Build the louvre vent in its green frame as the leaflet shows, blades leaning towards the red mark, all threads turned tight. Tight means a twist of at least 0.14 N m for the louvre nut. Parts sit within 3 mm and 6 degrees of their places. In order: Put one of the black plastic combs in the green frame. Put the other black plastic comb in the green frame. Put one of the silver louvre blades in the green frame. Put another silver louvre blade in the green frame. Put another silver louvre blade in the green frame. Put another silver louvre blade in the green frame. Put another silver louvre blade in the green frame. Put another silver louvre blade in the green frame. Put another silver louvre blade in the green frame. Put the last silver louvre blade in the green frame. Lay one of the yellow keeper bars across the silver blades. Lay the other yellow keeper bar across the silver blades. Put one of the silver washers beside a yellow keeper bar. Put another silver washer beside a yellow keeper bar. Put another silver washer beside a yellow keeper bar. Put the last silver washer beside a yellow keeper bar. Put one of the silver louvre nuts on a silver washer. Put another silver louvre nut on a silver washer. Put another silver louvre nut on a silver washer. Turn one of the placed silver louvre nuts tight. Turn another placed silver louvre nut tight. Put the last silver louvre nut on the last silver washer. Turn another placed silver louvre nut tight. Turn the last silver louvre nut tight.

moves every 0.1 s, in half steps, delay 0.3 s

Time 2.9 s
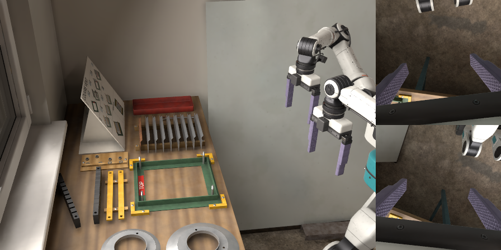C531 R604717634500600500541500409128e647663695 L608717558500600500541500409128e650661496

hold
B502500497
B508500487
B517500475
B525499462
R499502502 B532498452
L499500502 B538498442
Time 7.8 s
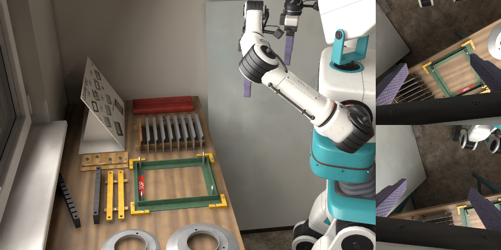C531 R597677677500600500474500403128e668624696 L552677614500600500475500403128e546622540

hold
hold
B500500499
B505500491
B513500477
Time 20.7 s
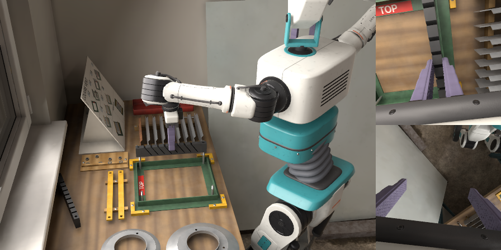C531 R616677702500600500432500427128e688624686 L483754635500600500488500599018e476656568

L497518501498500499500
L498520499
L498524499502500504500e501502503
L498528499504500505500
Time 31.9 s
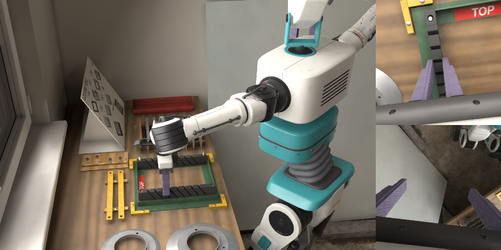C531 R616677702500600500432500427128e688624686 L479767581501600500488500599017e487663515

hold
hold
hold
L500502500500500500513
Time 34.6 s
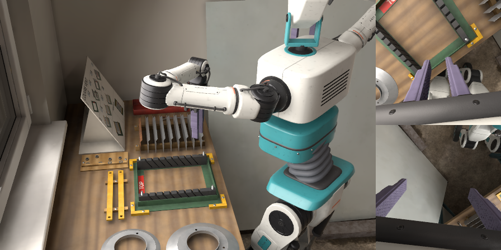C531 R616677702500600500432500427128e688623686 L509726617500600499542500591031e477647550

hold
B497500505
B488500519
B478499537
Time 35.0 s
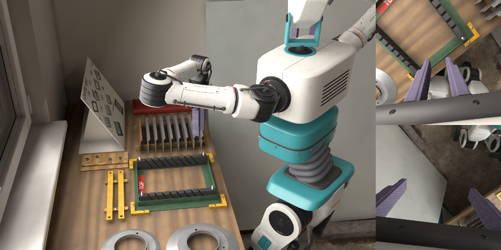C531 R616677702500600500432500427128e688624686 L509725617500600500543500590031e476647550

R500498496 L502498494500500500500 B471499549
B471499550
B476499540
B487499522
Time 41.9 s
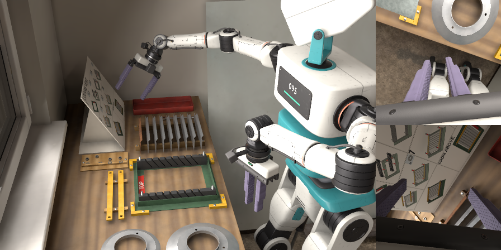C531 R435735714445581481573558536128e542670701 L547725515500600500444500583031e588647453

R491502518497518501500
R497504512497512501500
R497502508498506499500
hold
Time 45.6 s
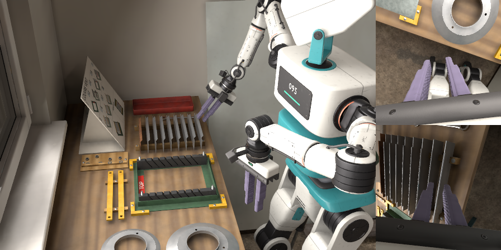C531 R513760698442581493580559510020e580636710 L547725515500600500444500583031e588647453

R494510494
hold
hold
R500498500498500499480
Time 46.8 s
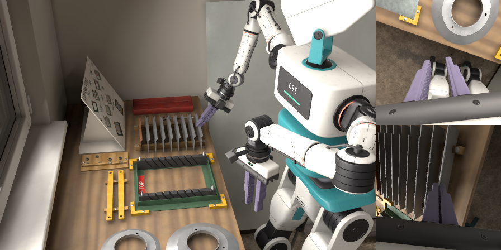C531 R510765693441581493580559509001e573640711 L547725515500600501444500583031e588647453

Re527514506
R500500500e526514505
Re524514504
Re528514504
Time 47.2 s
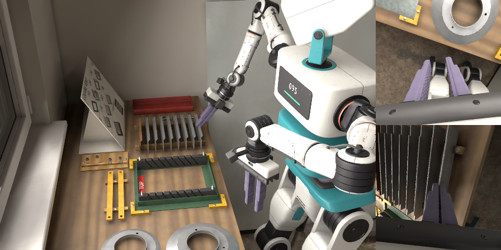C531 R510765693441581493580559509001e580643713 L547725515500600501444500583031e588647453

hold
Re522512502
Re525516502
Re521514501
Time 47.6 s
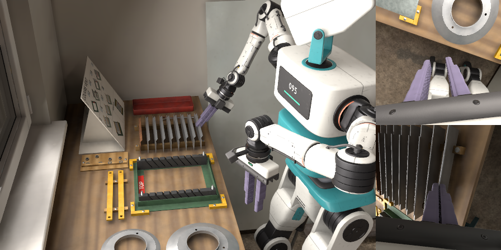C531 R510765693441581493580559509001e585646713 L547725515500600501444500583031e588647453

Re521512501
hold
Re519514500
hold
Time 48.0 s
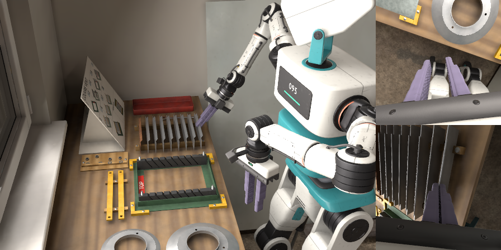C531 R510765693441581493580559509001e589649714 L547725515500600501444500583031e588647453

Re519514500
hold
Re522514500
hold
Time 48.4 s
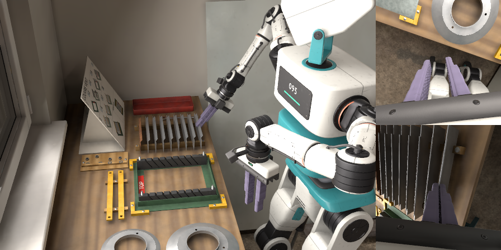C531 R510765693441581493580559509001e593651714 L547725515500600501444500583031e588647453

Re520516499
R498488499
R498472499
R500454500
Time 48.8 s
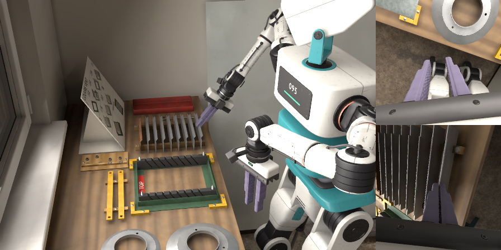C531 R510765693441581493580559509001e597654714 L547725515500600501444500583031e588647453

R498438499
R490426489501500498500
R478422471500500496500
R460446443502500489500
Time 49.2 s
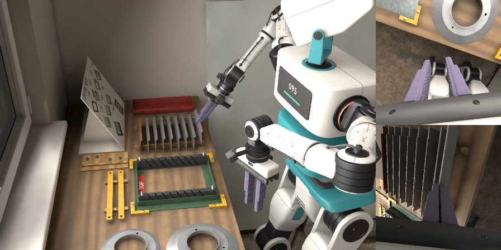C531 R510756693441581493580559509001e597645712 L547725515500600500444500583031e588647453

R440482416501500484500
R431504401500500481500e392532509
R429506399503500481500e404574516
R429502399503500481500e411614516
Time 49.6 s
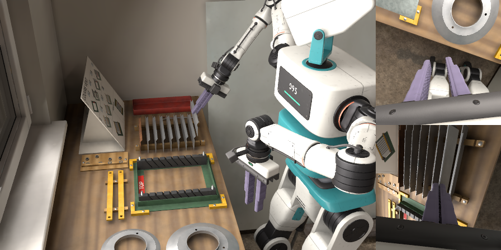C531 R502745681448585494585552510001e583632709 L547725515500600500444500583031e588647453

R432504399500500481500e411648505
R431504401502500482500e404666479
R431504401502500482500e394664446
R434504400501500479500e390640417
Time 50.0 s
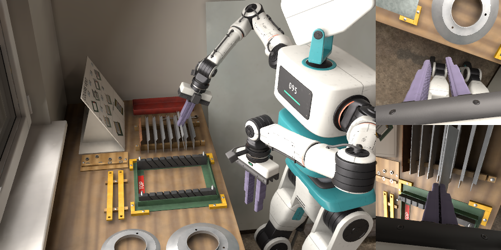C531 R488746659463593496592537511001e562656711 L547725515500600500444500583031e588647453

R435504398503500481500e388604394
R433504397503500481500
R435506398502500482500
R434506400502500482500
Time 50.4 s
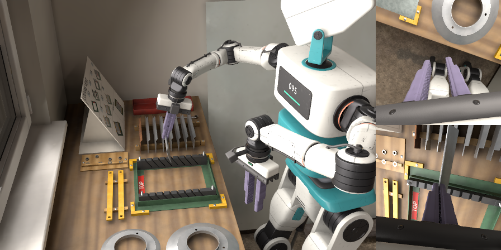C531 R473747637478598497597522511001e538687694 L547725515500600500444500583031e588647453

R433504402504500483500
R442510413504500486500
R454520435502500489500
R472528463502500494500
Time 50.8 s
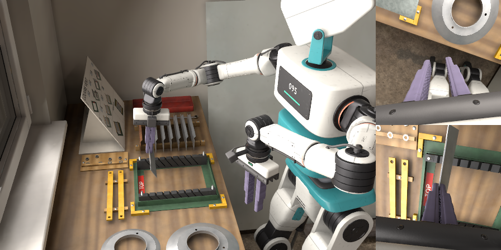C531 R459748614494600499599506512001e519692664 L547725515500600500444500583031e588647453

R487532487
R496526500
hold
hold
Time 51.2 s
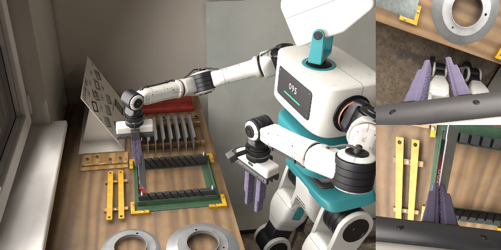C531 R453753604501600501599499512001e513690647 L547725515500600500444500583031e588647453

hold
hold
R503504502498502499500
R505506503499502497500
R508510503499502497500
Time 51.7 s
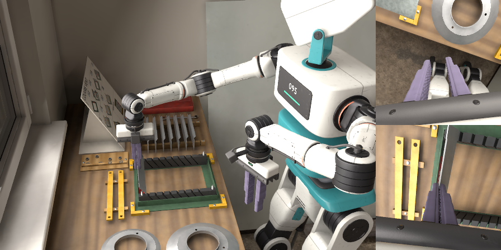C531 R453755605500600501599500512001e514691648 L547725515500600501444500583031e588647453

R509512501498502499500
R511514502496502500500
R512516500494504498500
R513518501496504500500
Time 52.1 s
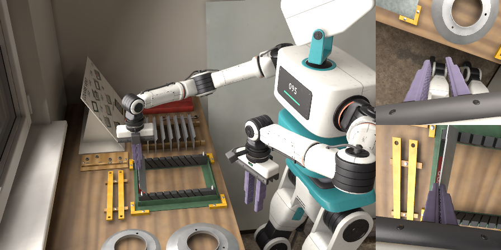C531 R454756605501600500599499510001e515692649 L547725515500600501444500583031e588647453

R515520503496502500500
R513518506
R509514508
R507512504
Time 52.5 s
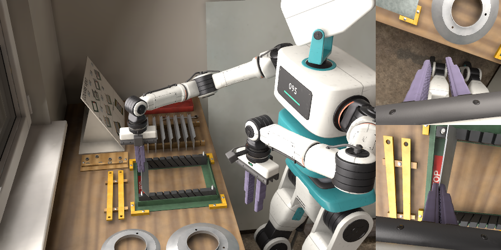C531 R456759605501600497600499509001e516694651 L547725515500600501444500583031e588647453

R509512501503500499500
R510514499507498500500
R510512499507496500500
R508510498506496502500
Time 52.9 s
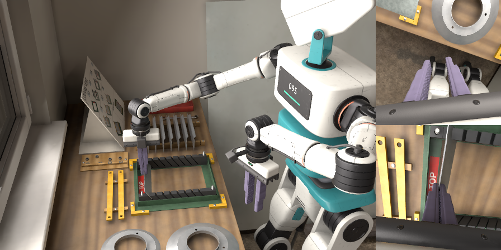C531 R459763606502600495600499508001e518697654 L547725515500600501444500583031e588647453

R506508499504498500500
hold
hold
hold
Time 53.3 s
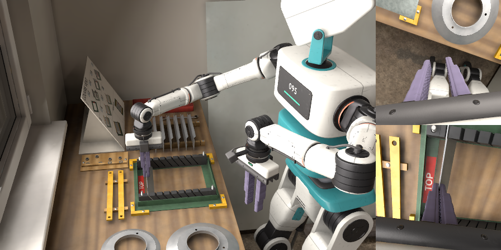C531 R461766606501600500599499511001e518698653 L547725515500600501444500583031e588647453

R498500499500500500519
hold
hold
hold
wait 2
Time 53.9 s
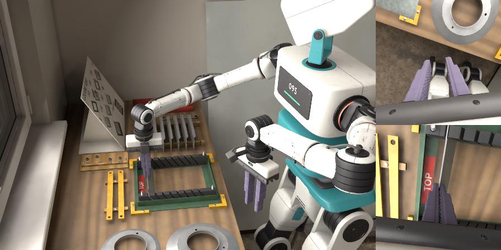C531 R461766606502600501599498511001e518698653 L547725515500600501444500583031e588647453

R500490500
R500474500
R505456508501500503500
R512446522500500504500
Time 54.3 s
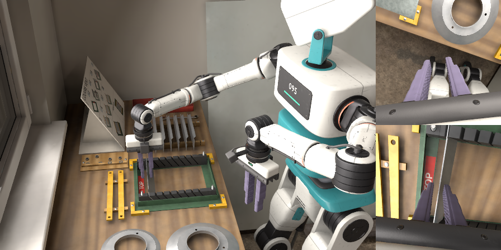C531 R461766606501600501599499511020e518698653 L547725515500600501444500583031e588647453

R525454550499500509500
R539476583499500513500
R551492605497500515500e567488632
R554496611498500518500
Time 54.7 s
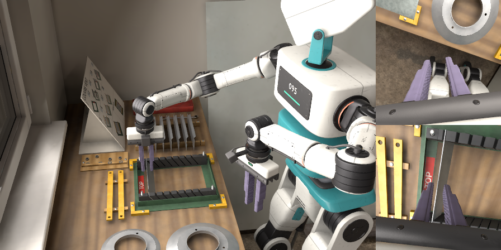C531 R462756609498600500599502511020e520696662 L547725515500600501444500583031e588647453

R554496611498500518500
R554496611498500518500
R554496611498500518500
R554496611498498518500
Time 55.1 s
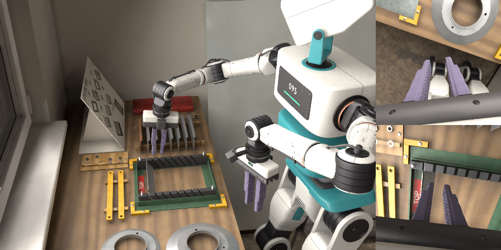C531 R473754632484599499598516511020e537690691 L547725515500600501444500583031e588647453

R553494610498498518500
R553492610498500518500
R553492610495500518500e572346503
R553492610497500519500
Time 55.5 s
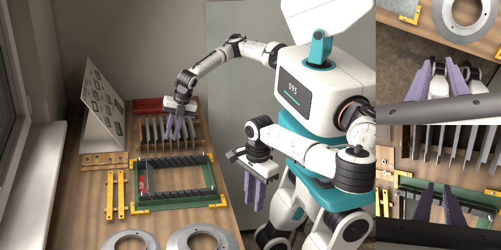C531 R483753653472596498595528511020e553673707 L547725515500600501444500583031e588647453

R553490610497500519500
R554492609497500519500
R550496606498500518500
R548506598499498516500
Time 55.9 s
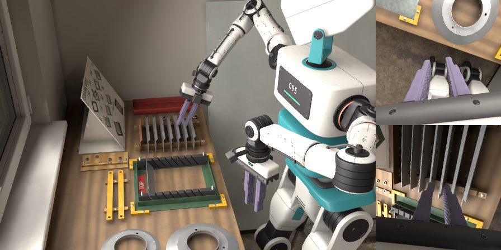C531 R496751681456590496589544510020e573635709 L547725515500600501444500583031e588647453

R539518573500500512500
R521532537498500506500
R507530514
hold
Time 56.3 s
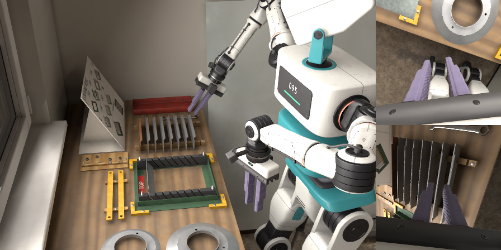C531 R506751703444583494582556510020e588635710 L547725515500600501444500583031e588647453

hold
R501500498
hold
hold
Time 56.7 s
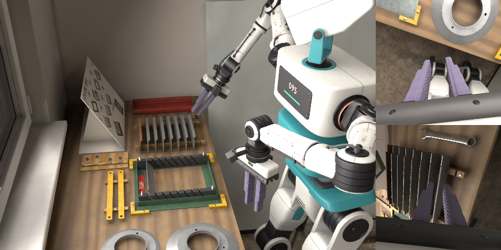C531 R507755706443582493581557510020e589639711 L547725515500600501444500583031e588647453

R497508486
R492516471501500503500
R488522456
R487526451501500503500
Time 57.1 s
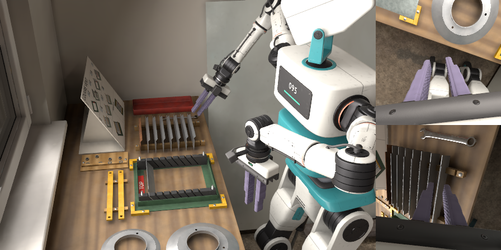C531 R508756706443582493581557509020e590640712 L547725515500600501444500583031e588647453

R485526457e509556508
R485522469e501544506
R489520481
R489518488
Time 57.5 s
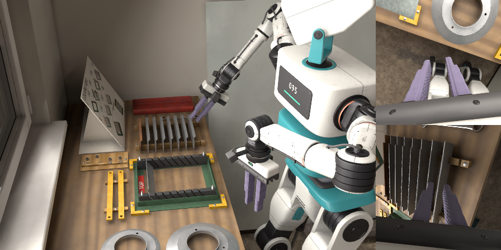C531 R505761696442581493580559510020e594652714 L547725515500600501444500583031e588647453

hold
R498504499
hold
hold
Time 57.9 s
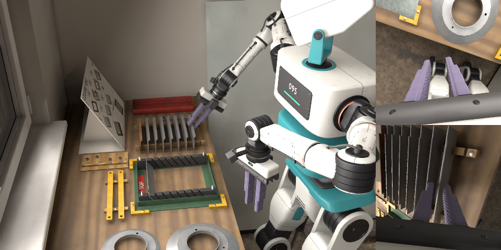C531 R502765692442581493580559510020e592657715 L547725515500600501444500583031e588647453

R500500500500500500480
hold
hold
hold
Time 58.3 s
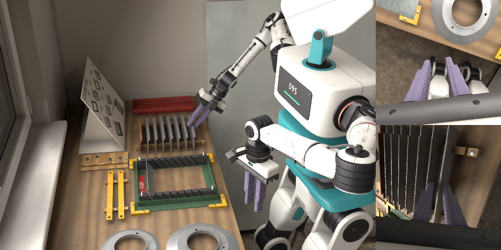C531 R502765692442581494580559510020e592657715 L547725515500600501444500583031e588647453

R500496500
R500484500
R500470500
R500454500
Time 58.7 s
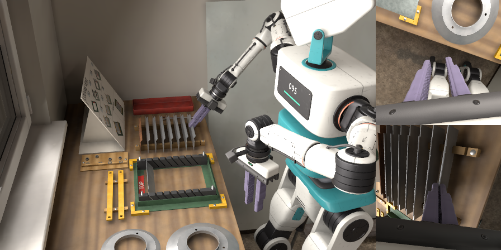C531 R502765692442581493580559510002e592657715 L547725515500600501444500583031e588647453

R499440497
R493426488
R484424473500500496500
R469452442500500488500e457472496
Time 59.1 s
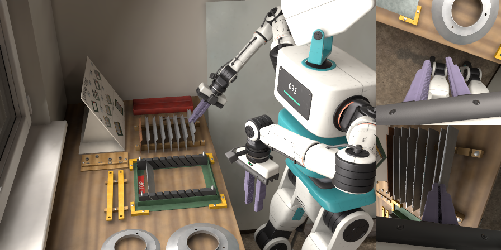C531 R502755692442581494580559510002e593648713 L547725515500600500444500583031e588647453

R452484412502500482500e431528510
R445500400501500479500
R446506399501500479500
R448506400501500479500
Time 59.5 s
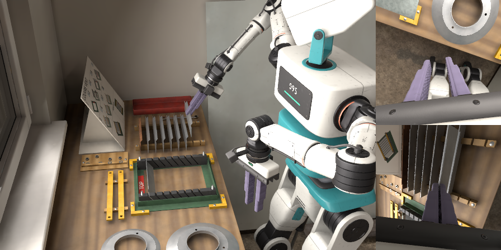C531 R496745680449586495585551510002e584643713 L547725515500600500444500583031e588647453

R445504400503500481500
R445506400503500481500
R448506400503500481500
R448504400503500481500e386572426
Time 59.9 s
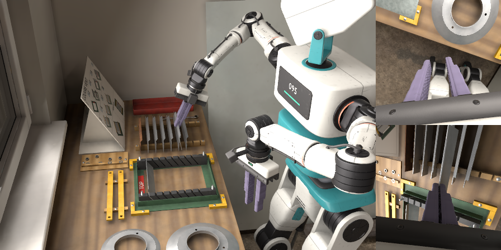C531 R486746660462592496592538511001e567656713 L547725515500600500444500583031e588647453

R449504398503500481500e392554413
R448504397503500481500
R449506398501500479500
R448506400500500481500
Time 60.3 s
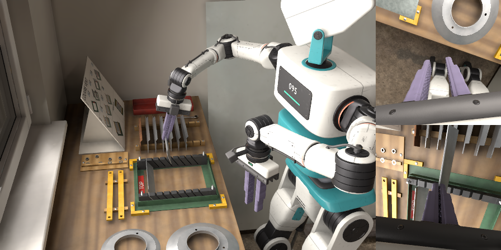C531 R474747635479598498597521511001e535678695 L547725515500600500444500583031e588647453

R450506404501500484500
R460512422501500487500
R471522445503500492500
R484530473501500498500
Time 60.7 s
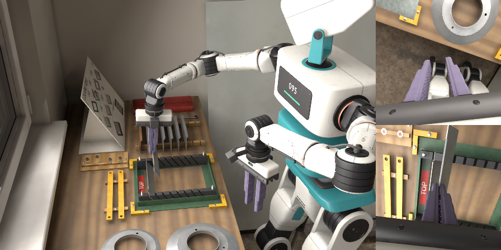C531 R464748616494600499599506512001e521683675 L547725515500600500444500583031e588647453

R494530491500500500500
R497518501
hold
R500500500
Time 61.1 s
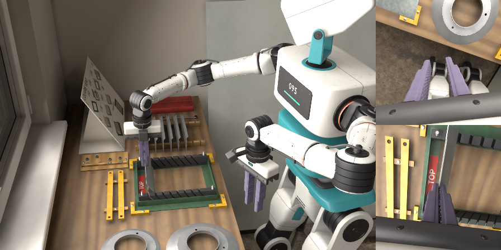C531 R459754606500600501599500512001e514685657 L547725515500600500444500583031e588647453

hold
hold
R503502499498500499500
R507504500
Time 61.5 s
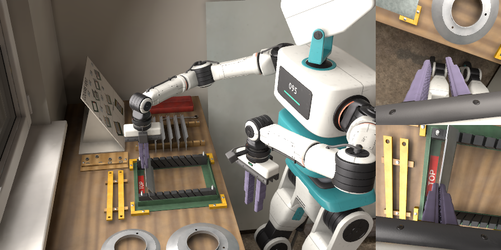C531 R459755606500600501599500512001e514685657 L547725515500600501444500583031e588647453

R509506501498502499500
R509510501498504499500
R511514502497504498500
R512516500496502500500
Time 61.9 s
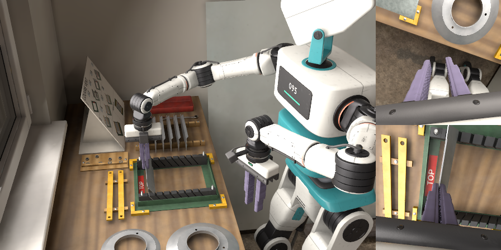C531 R460756606500600500599500511001e514686658 L547725515500600501444500583031e588647453

R513518501496502500500
R515520503496504500500
R513518506
R509514508
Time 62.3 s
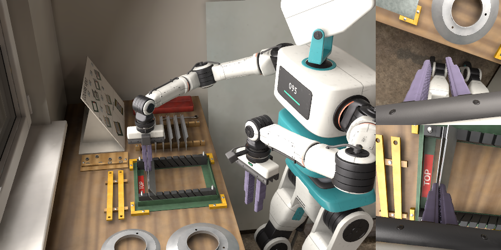C531 R463759606501600497600499509001e516688660 L547725515500600501444500583031e588647453

R509512504
R509512501503498499500
R510512499506496499500
R508512498507496500500
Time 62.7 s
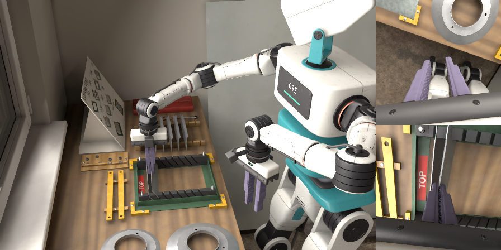C531 R465763607501600496600499508001e518690663 L547725515500600501444500583031e588647453

R508510498504496500500
R507506497503498499500
hold
R501500498
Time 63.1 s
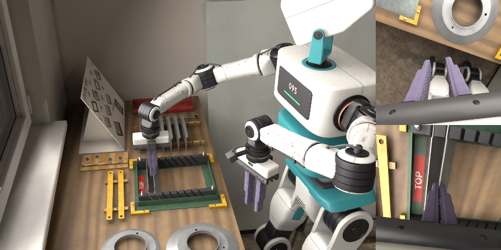C531 R467765607501600500599499511001e518691662 L547725515500600501444500583031e588647453

R500500500500500500500
hold
R500500500500500500518
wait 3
R500496500
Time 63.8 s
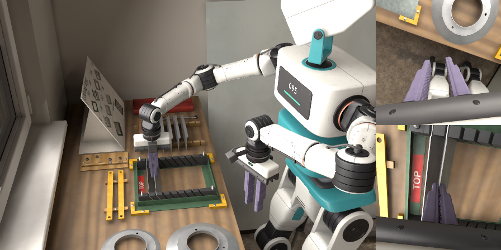C531 R467766607501600500599499511001e517691661 L547725515500600501444500583031e588647453

R500484500
R501468503
R504452512501500503500
R509444527500500507500e506472542
